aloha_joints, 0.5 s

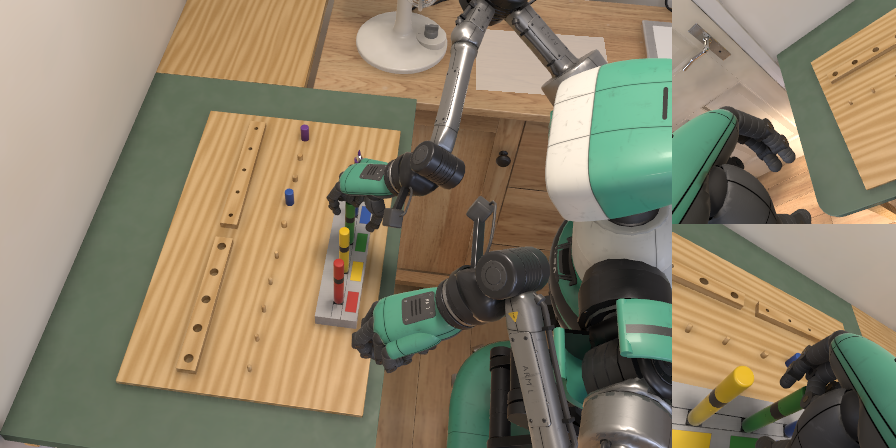R joints 143 31 -112 125 -104 86 -68, 476 -62 125, 10 -4 -99, 94 -33 11, 31, tips 15 15 124, 15 78 126, 6 44 72, -10 41 66, -21 39 60. L joints 137 77 -71 132 97 -106 62, 378 249 280, 0 -1 -100, -99 -15 0, 42, tips 15 -18 124, 23 -75 125, 6 -75 125, -10 -40 66, -21 -39 59. Torso joints 150. Base. Camera 387 698 1121, 9 -59 -80, -99 -15 0
[2.398, 1.338, -1.244, 2.300, 1.694, -1.845, 1.090, 0.44, 0.015, -0.018, 0.124, 0.023, -0.075, 0.125, 0.006, -0.075, 0.125, -0.010, -0.040, 0.066, -0.021, -0.039, 0.059, 2.497, 0.539, -1.950, 2.188, -1.821, 1.498, -1.194, 0.32, 0.015, 0.015, 0.124, 0.015, 0.078, 0.126, 0.006, 0.044, 0.072, -0.010, 0.041, 0.066, -0.021, 0.039, 0.060, 0.150, 0.000, 0.000, 0.000]

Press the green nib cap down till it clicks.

[2.402, 1.334, -1.241, 2.296, 1.697, -1.849, 1.090, 0.44, 0.015, -0.017, 0.124, 0.023, -0.075, 0.125, 0.006, -0.075, 0.125, -0.010, -0.040, 0.066, -0.021, -0.040, 0.059, 2.516, 0.557, -1.929, 2.177, -1.766, 1.500, -1.233, 0.17, 0.016, 0.028, 0.123, 0.016, 0.066, 0.124, 0.006, 0.044, 0.070, -0.010, 0.041, 0.063, -0.020, 0.039, 0.057, 0.149, 0.000, 0.000, 0.000]
